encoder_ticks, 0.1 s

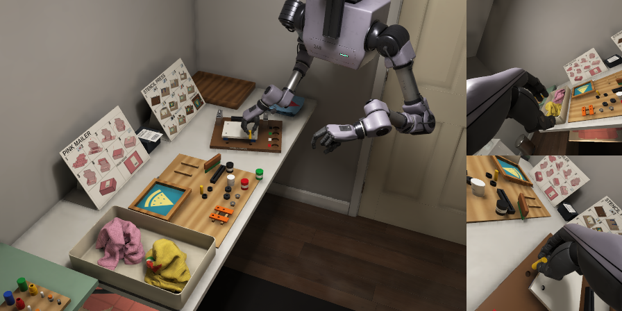R joints -53 7 105 -45 -34 83, 129 -358 103, 0 0 -100, 74 -68 1, 5, tips 15 37 124, 21 58 125, 5 56 125, -12 43 56, -28 40 51. L joints -9 30 136 64 -57 -25, 433 181 411, 34 -41 -84, -54 65 -54, 40, tips 15 -19 124, 23 -74 126, 5 -74 125, -11 -40 66, -27 -38 59. Torso joints 763. Base. Camera 1801 848 1450, -64 -50 -59, -62 78 1
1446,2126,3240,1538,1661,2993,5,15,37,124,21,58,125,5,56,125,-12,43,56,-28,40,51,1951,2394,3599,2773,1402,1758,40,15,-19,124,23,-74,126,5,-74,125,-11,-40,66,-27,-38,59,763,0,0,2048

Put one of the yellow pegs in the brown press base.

1468,2130,3150,1465,1711,3084,0,16,52,118,20,50,122,5,48,121,-12,43,56,-28,40,50,1951,2394,3600,2772,1402,1759,40,15,-20,124,23,-74,126,5,-74,125,-12,-40,66,-27,-38,59,763,0,0,2048
